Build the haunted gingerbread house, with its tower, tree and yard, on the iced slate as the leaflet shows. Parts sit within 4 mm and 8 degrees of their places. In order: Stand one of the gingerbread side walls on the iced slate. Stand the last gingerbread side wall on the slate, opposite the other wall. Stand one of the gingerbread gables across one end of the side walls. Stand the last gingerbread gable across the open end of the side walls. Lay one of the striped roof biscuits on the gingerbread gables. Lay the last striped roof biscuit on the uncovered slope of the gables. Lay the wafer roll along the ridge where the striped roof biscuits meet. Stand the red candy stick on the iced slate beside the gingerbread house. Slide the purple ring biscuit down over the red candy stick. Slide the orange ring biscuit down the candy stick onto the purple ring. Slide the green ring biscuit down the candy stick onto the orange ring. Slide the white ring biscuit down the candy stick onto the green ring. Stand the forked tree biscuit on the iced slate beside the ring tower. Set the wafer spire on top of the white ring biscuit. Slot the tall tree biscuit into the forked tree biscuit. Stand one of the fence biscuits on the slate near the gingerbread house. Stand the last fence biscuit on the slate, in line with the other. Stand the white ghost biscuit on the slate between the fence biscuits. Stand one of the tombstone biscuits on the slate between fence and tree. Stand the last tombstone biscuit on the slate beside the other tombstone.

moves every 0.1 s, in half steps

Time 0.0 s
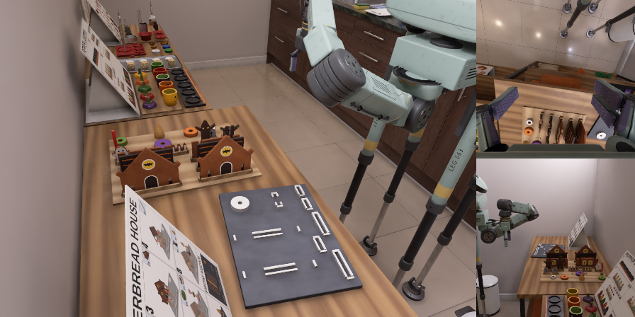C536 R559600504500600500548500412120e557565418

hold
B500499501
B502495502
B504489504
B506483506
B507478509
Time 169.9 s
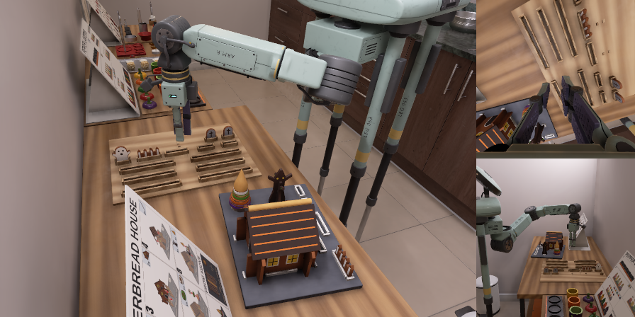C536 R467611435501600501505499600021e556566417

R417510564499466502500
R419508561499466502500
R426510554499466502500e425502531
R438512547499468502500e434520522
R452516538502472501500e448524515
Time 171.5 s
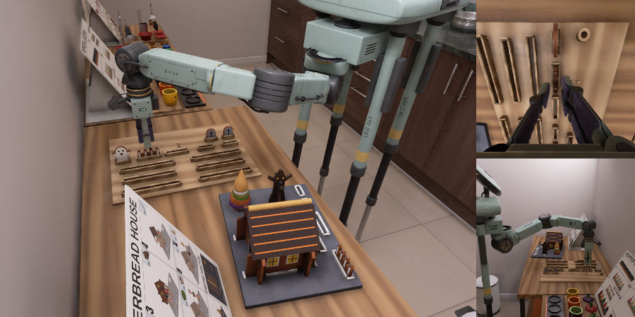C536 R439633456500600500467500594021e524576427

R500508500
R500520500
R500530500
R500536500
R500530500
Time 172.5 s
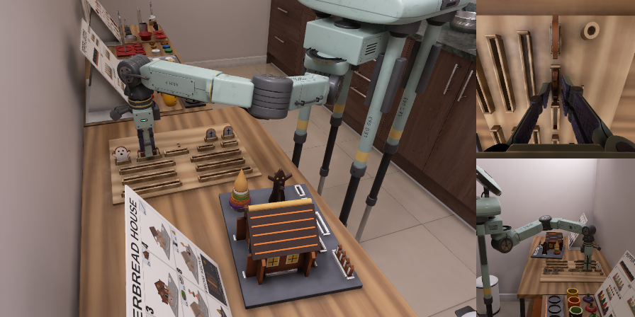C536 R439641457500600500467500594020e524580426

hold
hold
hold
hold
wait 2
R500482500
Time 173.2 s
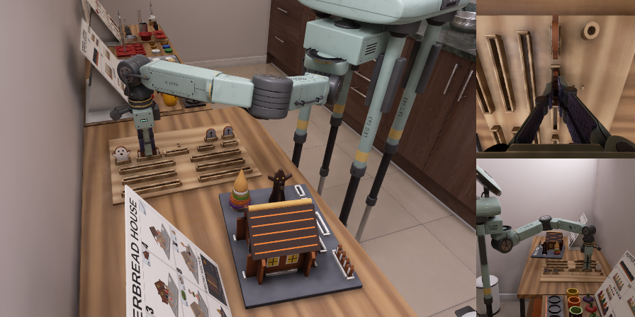C536 R439640457500600500467500594007e524580426

R501462498
R508432496
R517416490500502500500
R534420479500506500500
R548442472501512498500
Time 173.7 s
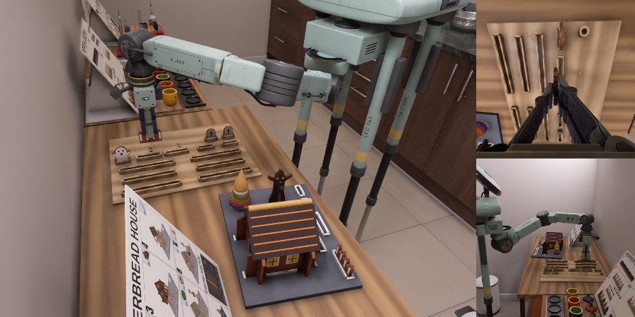C536 R444622453500600500470500595007e528572426

R553462469501522498500
R555478470500532500500
R567488463500538500500
R583490453501538498500
R592490447501538498500
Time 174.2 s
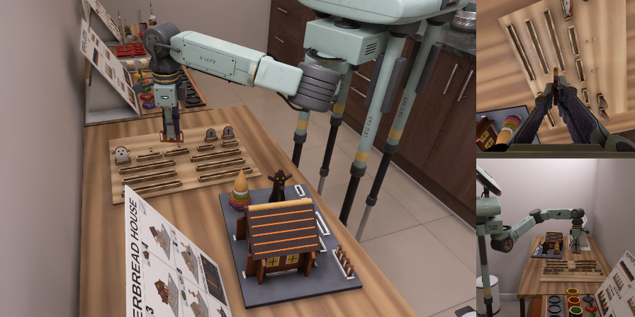C536 R463616443500600500501500600007e546571418

R594490448501538498500
R593490450501538498500
R594490448499538497500e589524481
R594490448498538499500e591520488
R595490447501540498500e599498501
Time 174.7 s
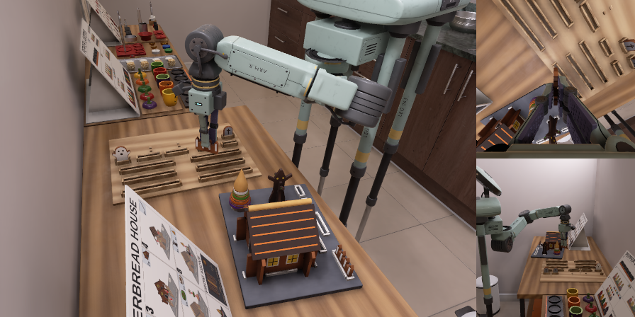C536 R488614429499600500537500593007e572575412

R592490447501540498500e598496507
R594490448501538498500e597496514
R595490447499538497500e596494520
R591490449499538497500e587502521
R592488447501538498500e587496529
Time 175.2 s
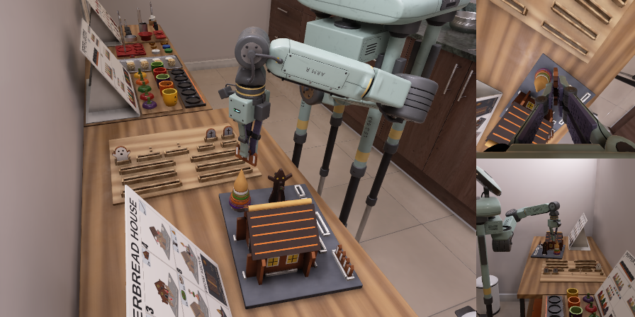C536 R514611415500600500568500574007e598575416

R592490447501538498500e584496534
R594490448500538500500e579490540
R593490450500538500500e572496540
R590490450498538499500e564490542
R581494454498538499500e553496536
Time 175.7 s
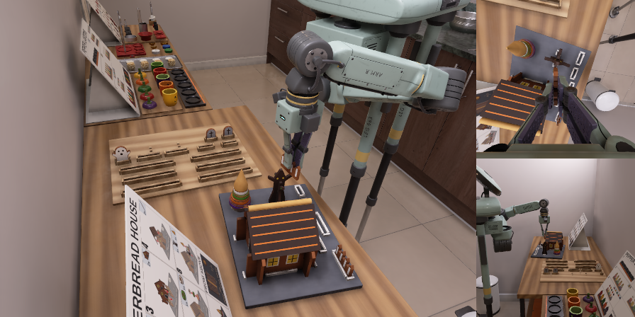C536 R536608402499600500587500549007e620573426

R564498464501538498500e539490532
R552506470501538498500e529494525
R541512475498528499500
R540522477498518499500
R538534480e524500521
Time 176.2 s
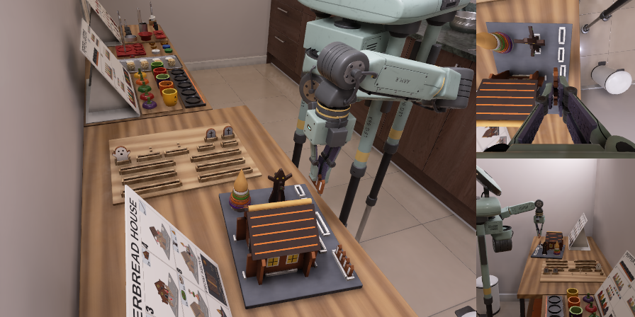C536 R552612393500600501598500521007e628575432

R538548480500504500500e526496525
R527556485
R520564489
R511566495
R504564498
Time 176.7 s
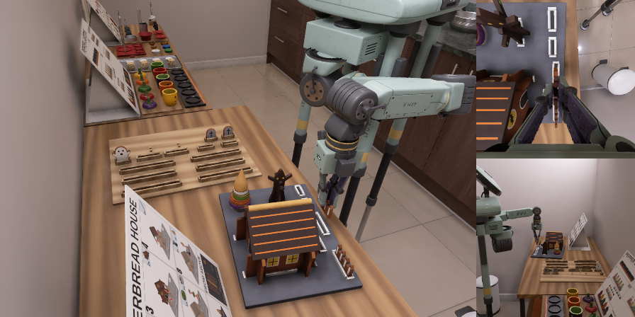C536 R558628390500600501598500520007e634580436

R500556500
R500542500
R500522500
hold
R502500501
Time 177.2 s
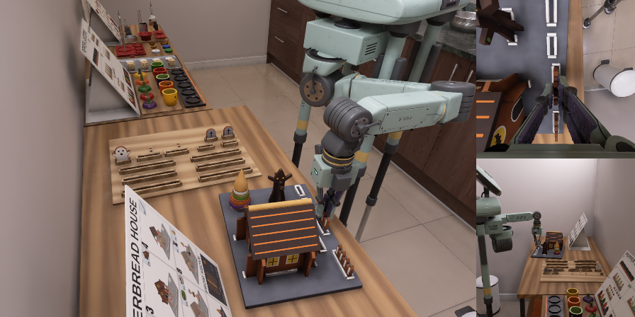C536 R558635390500600501598500520007e635584435

hold
R500500500
hold
R500504500
R500510500500498500500
R500516500
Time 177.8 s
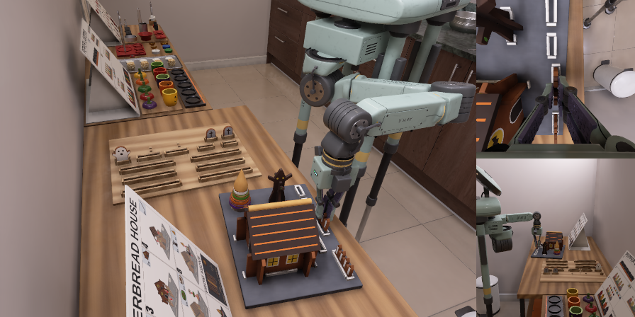C536 R558637390500600500598500521007e635585435

R500516500
R501512498
R498510499
R498506499
R500502500
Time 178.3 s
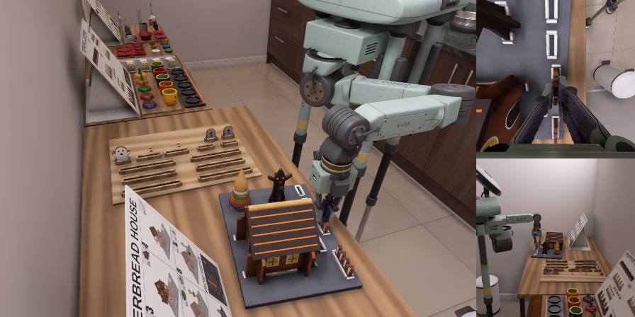C536 R558640390500600500598500521007e636586435

R500502500500500500511
hold
R500500500
hold
hold
hold
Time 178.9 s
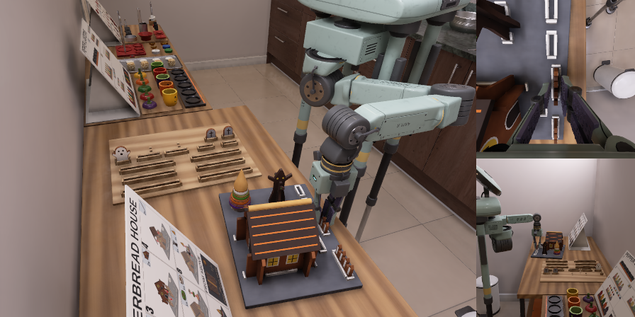C536 R558640390500600501598500521018e636586435

R500484500
R500464500
R494436501
R487414505
R468410514
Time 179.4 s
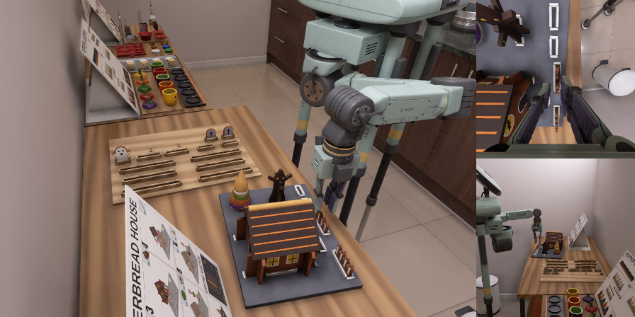C536 R556627391500600500598500521018e634580435

R452416520500502500500
R444442525501512498500
R441466525501522498500e459472479
R432480528500530500500
R424488533500532500503
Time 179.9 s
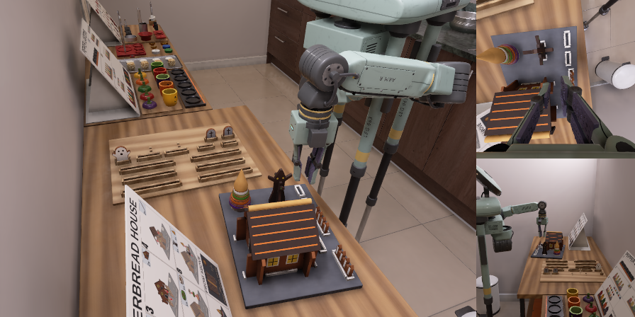C536 R541612397501600500600499507018e623571430

R412494539500534500500
R406498542500532500500
R403498542502530501500
R403498542502528501500
R403498542499528502500
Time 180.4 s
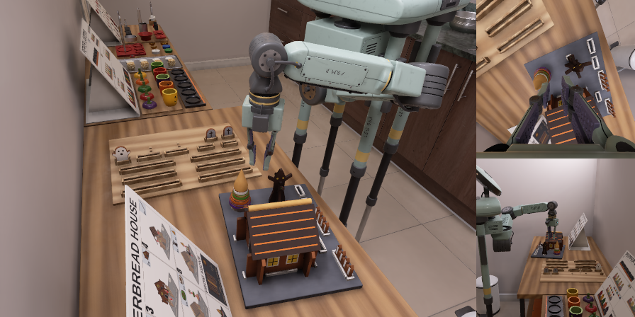C536 R519611407501600501598499480021e603569420

R402498544499530502500e413488479
R403498542501530503500
R404498541502530501500
R404498541500530500500
R403498542499528502500
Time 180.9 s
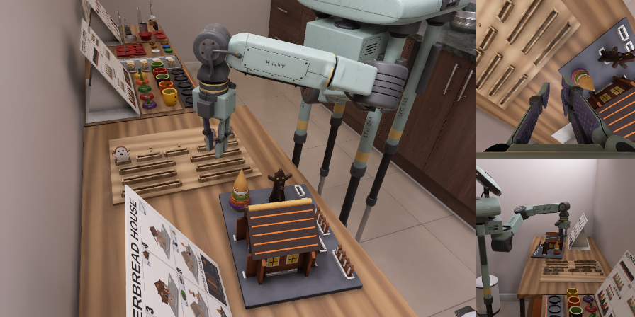C536 R489611420501600501587499451021e577567415

R403498542501528503500
R403498542501530503500
R404498541499530502500
R406498542499528502500
R403498542499528502500
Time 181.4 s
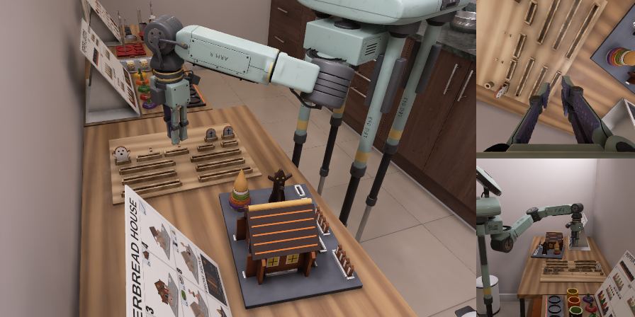C536 R463610431501600501571500429021e549568418

R404498541499528502500
R403498542501530503500
R404500541501530503500
R408502538499532502500
R416502534499532502500
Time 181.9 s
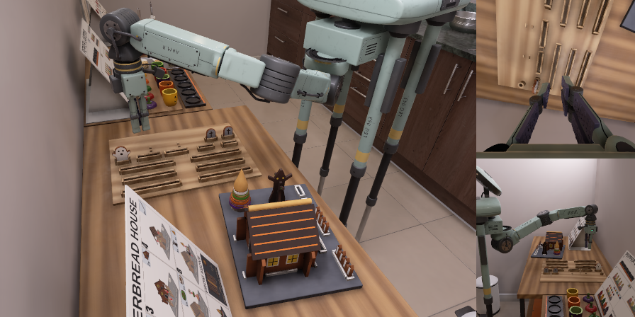C536 R437610443501600501549500413021e523571430

R432506528499528502500
R450514519498522503500
R458530515498512503500
R461544514499504502500
R470554511
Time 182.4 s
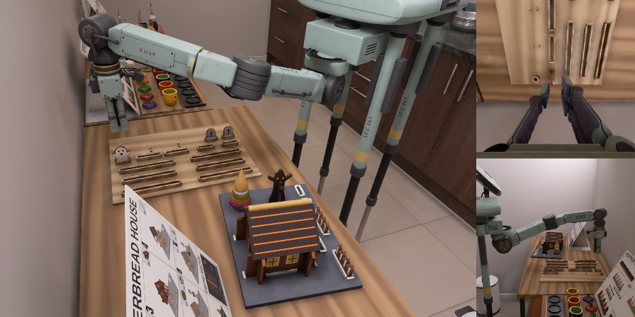C536 R423616449501600500533500406021e510575439

R481558506
R493554503
R499540502
R500520500
R500506500
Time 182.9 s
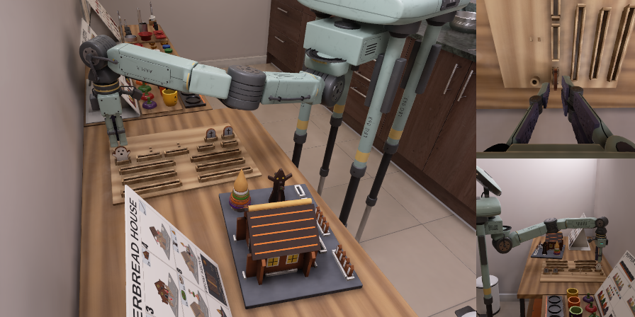C536 R420628450500600500533499406021e509581438

hold
hold
R500516500
R500532500
R500534500
R500524500
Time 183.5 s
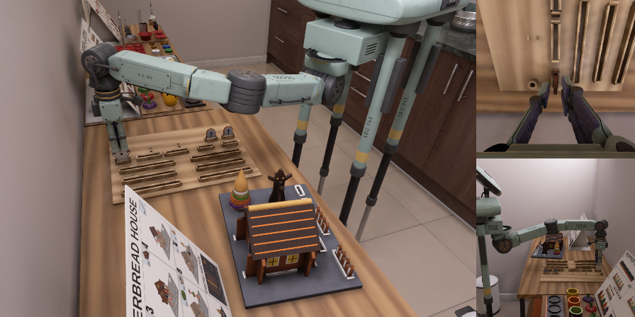C536 R420633450500600500533500406021e509584437

R500512500502498501500
hold
R500500500500500500500
R502500501500500500487
R500500500500500500500
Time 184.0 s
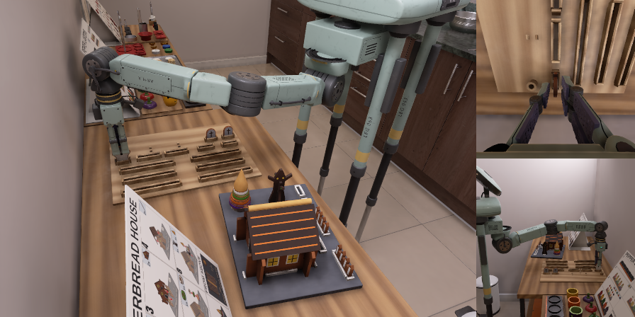C536 R421634450500600500534500406021e509584436

R500500500
hold
hold
hold
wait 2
R500482500
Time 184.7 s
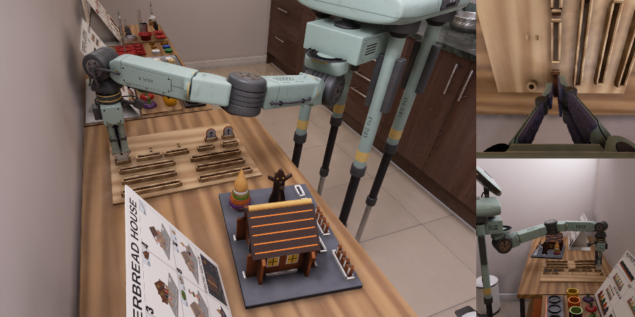C536 R421634450500600500534500406007e509584436

R501462498
R512442494
R525434485500498500500
R544448475500488500500e539464476
R560466466500478500500
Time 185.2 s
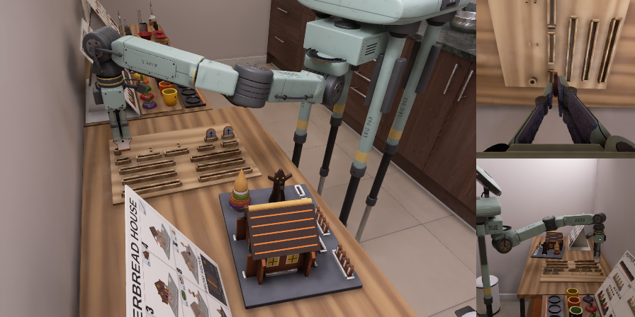C536 R426621447500600500537500407007e514577435

R577476456501472498500
R588476449501470498500
R594474446501470498500
R595474447501472498500
R594476446501472498500
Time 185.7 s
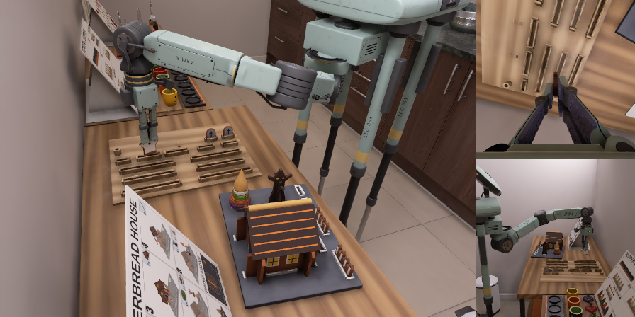C536 R449614434500600500560500420007e537571421

R592476447501470498500
R592476447501470498500
R595476447501470498500
R596476445499470497500
R592474447499472497500
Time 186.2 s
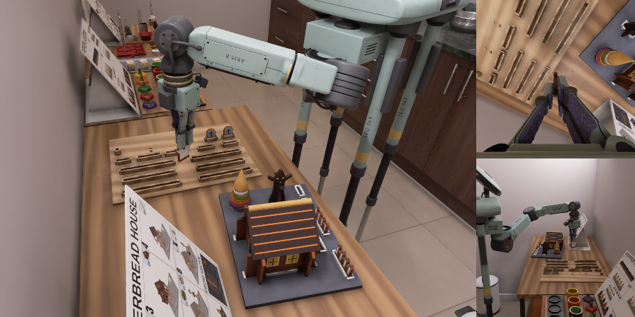C536 R474607419500600500580500440007e562567416

R592474447501472498500e588482503
R595476447501472498500
R596474445501470498500
R591474449501470498500
R590476448501472498500
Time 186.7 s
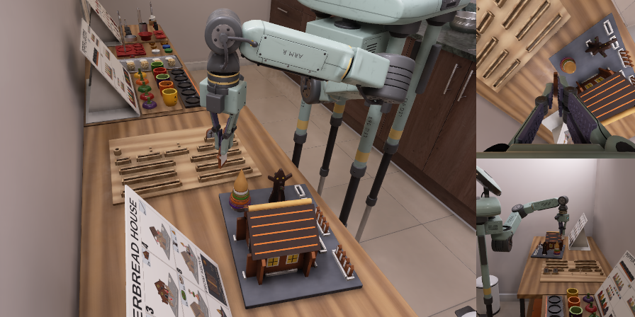C536 R499600405500600500593500463007e585564417

R594476446498472499500
R595474447498470499500
R594474448501470498500
R592474447501472498500
R591476446500472500500e547506516
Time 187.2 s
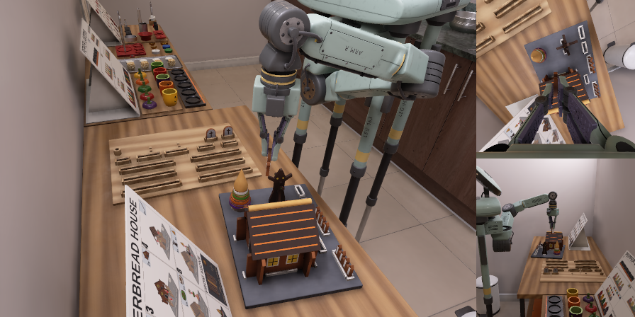C536 R525593391500600501599500489007e603563423

R591478449498470499500e544516511
R585484451499468497500
R569496460499468497500
R557508467500470500500
R549524471500482500500
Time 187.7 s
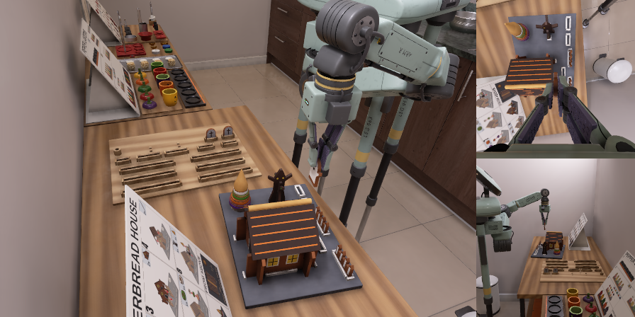C536 R544590380500600500599500516007e613566426

R544538475e528508512
R532550481e528512512
R522558489
R515566493
R505566496
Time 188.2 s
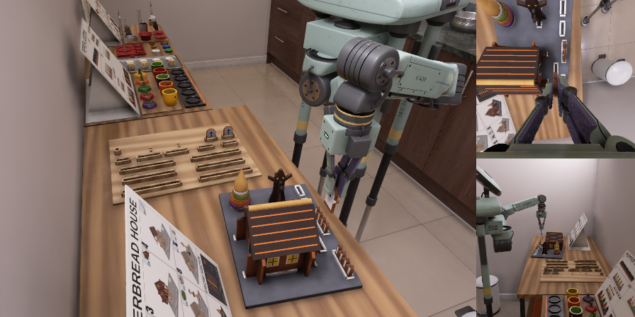C536 R554605374500600500598500521007e621572428

R501568498
R500568500
R500568500
R502566501
R502554501
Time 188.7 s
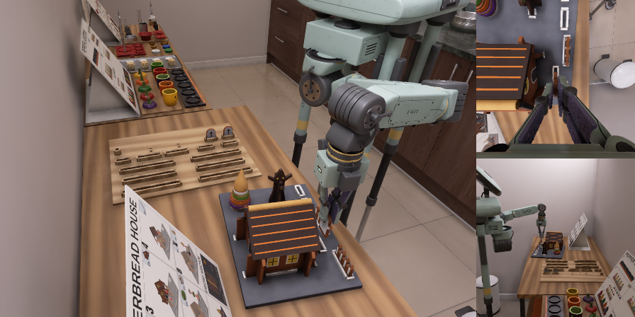C536 R554623374500600500598500521007e625581427

R500542500
R500522500
hold
hold
hold
hold
